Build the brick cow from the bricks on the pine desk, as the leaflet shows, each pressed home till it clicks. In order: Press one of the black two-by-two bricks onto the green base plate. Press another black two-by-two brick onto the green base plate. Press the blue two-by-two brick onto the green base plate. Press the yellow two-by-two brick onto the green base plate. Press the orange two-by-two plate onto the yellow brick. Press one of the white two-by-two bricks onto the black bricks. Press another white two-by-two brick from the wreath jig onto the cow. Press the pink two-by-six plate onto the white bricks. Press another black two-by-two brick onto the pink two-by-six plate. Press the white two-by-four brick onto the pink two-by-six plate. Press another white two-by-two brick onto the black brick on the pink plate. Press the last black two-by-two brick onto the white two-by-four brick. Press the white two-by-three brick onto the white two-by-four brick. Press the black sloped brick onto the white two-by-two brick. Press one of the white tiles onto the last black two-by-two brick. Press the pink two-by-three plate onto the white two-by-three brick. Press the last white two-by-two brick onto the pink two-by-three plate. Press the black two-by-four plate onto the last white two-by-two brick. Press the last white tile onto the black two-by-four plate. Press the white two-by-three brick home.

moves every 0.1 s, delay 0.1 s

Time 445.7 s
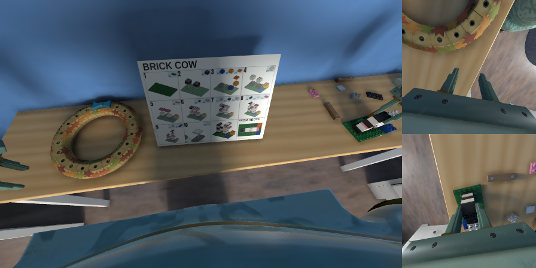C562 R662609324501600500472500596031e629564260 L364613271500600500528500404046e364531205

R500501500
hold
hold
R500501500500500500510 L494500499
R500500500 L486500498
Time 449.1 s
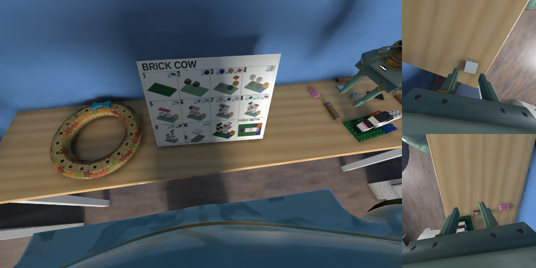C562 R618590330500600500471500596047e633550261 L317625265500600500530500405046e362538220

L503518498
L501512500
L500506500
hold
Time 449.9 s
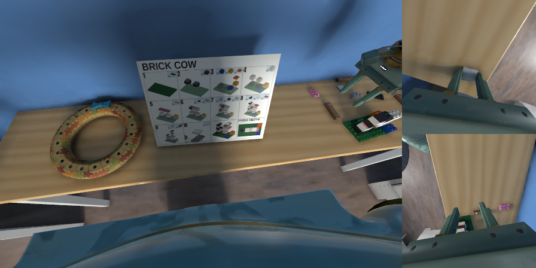C562 R618590330500600500471500596047e633550261 L317631265500600500529500404031e362540221

hold
hold
hold
L500493500
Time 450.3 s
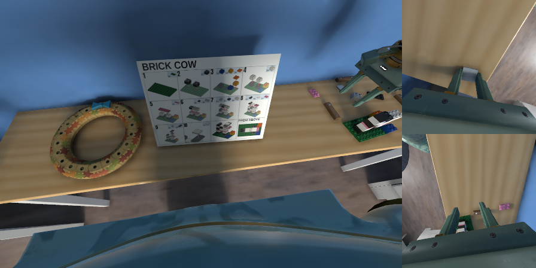C562 R618590330500600500471500596047e633550261 L317631265500600500529500404031e362540221

L501485500
L506475501
L513469502
L525469504
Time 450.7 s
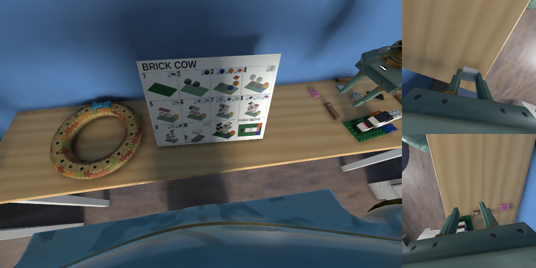C562 R618590330500600500471500596047e633550260 L320622265499600500529500404031e362536216

L537473507500500499500
L548479510e502494480
L556485511
L560490512
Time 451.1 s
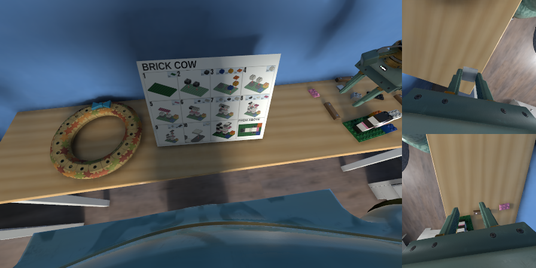C562 R618590330500600500471500596047e633550261 L339613270499600500529501404031e363532207

L562493512500501498500
L563494513
L563495512
L563495512499500499500
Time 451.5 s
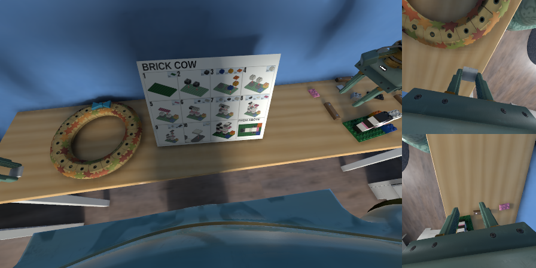C562 R618590330500600500471500596047e633550261 L365610275499600501529501404031e363531207

L563495512
L563494512499501499500
L562494512
L561495512
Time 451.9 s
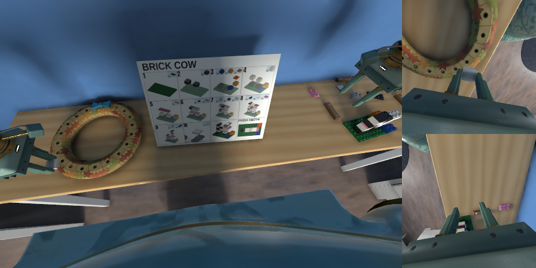C562 R618590330500600500471500596047e633550261 L392607281499600500528500404031e362535219

L562495512
L562494512e506515553
L561494512e511513558
L561494512e517511562
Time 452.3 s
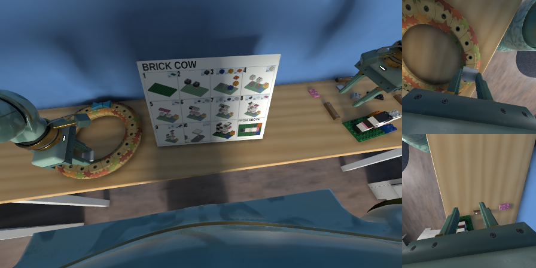C562 R618590330500600500471500596047e633550261 L419605287499600500528500404031e364542241

L561494512500501500500
L561493512
L561494511
L561494511499500499500
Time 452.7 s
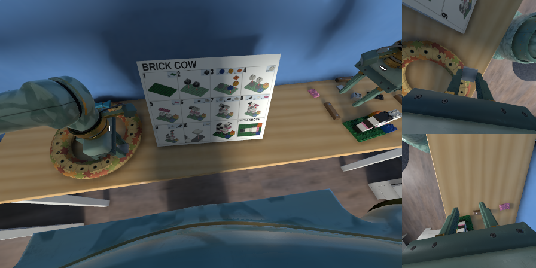C562 R618590330500600500471500596047e633550261 L445603292499600500527501404031e378545269

L560494512
L561494512500500499500
L561494512
L559494512
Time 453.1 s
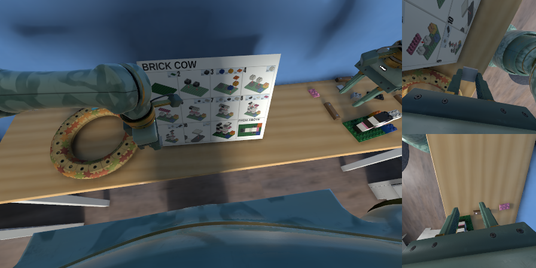C562 R618590330500600500471500596047e633550261 L471600298499600500527500404031e401543290

L556494511e553499525
L548495510
L537497508
L525497505
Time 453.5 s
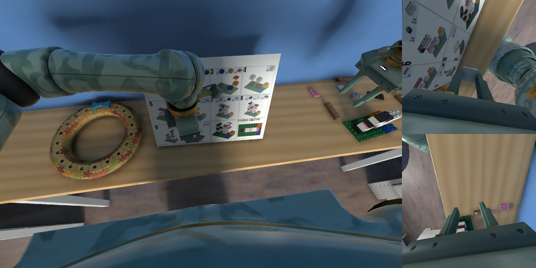C562 R618590329500600500471500596047e633549260 L492598302499600500527500404031e421541298

L515498503
L507499502
hold
hold
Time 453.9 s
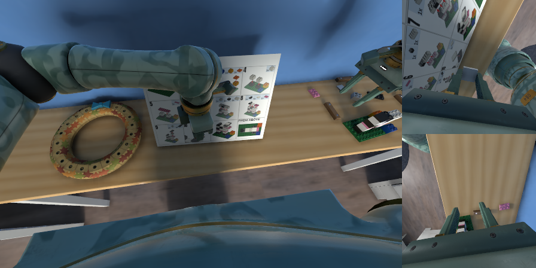C562 R618590330500600500471500596047e633550260 L496598303500600500527500404031e425541299

hold
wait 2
B500498500
B500495500
B500491500
